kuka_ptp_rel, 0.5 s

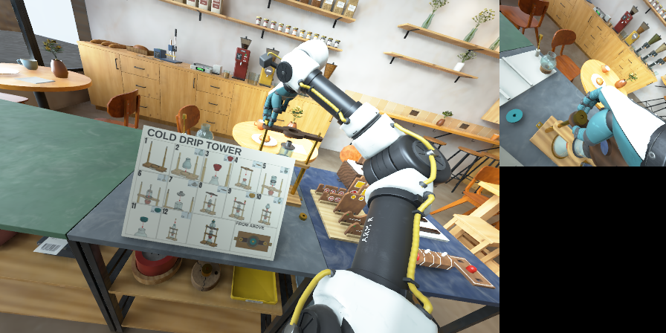R joints 35 111 88 85 -82 42, 427 -651 1068, 0 1 -100, 69 -72 -1, 31, tips 15 24 124, 24 70 125, 7 70 125, -10 40 64, -22 40 57. Torso joints 138. Base. Head -57 23. Camera 178 -84 1239, 37 -77 -51, -81 -54 23

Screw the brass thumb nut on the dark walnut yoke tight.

PTP_REL {A1 -9.49, A2 6.98, A3 -19.36, A4 36.31, A5 7.09, A6 -55.17}
GRIP(30.5)
SET_ring({ring_x 0.1, ring_y -0.4, ring_z 1.8})
SET_little({little_x -0.2, little_y -0.9, little_z 0.7})
